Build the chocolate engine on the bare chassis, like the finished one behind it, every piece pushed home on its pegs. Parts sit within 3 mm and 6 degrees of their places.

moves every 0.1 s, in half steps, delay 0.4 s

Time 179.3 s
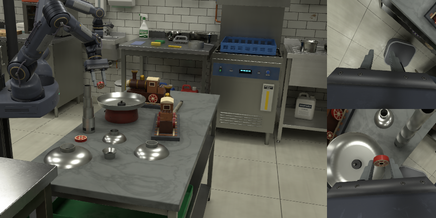C518 R424618691522588459413500452038e386531648 L398600840500600500528500404038e331515804

B525564462
B525564461
B525563462
R497498499 B524560464
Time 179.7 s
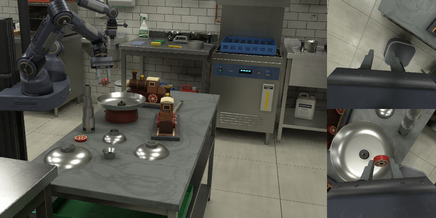C518 R427618707518588456408499462038e385531667 L419600858500600500517500401038e347515829

B521554468
B519550470
B517545473
B514537478
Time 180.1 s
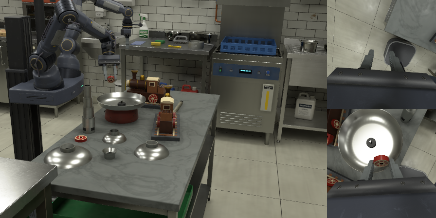C518 R433618722512588454404499473038e386531688 L442600873500600500505500400038e368515853

B511530482
B508522487
B505514491
B502506496
